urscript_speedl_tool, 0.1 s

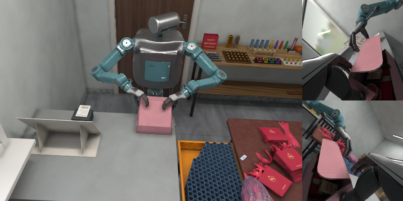R -2 1104 1270, 35 91 -24, 75 -42 -51, 62, tips 14 7 124, 21 85 125, 4 84 125. L 171 1120 1262, -37 90 -21, 79 43 44, 64, tips 15 -8 125, 21 -88 125, 4 -87 125. Base. Camera 2041, 3 64 77, 100 -5 0

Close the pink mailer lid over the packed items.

speedl(in_tool([0.008, 0.051, -0.150, 0.08, -0.06, 0.17]), a=5) # right
rq_move(86) # right
set_thumb([0.000, -0.013, 0.010]) # right
set_index([0.000, 0.018, 0.000]) # right
set_middle([0.000, 0.021, 0.000]) # right
speedl(in_tool([0.000, 0.000, 0.000, 0.00, 0.00, 0.00]), a=5) # left
rq_move(87) # left
set_thumb([0.000, 0.000, 0.000]) # left
set_index([0.000, 0.000, 0.000]) # left
set_middle([0.000, 0.000, 0.000]) # left
set_base([0.000, 0.000, 0.00])
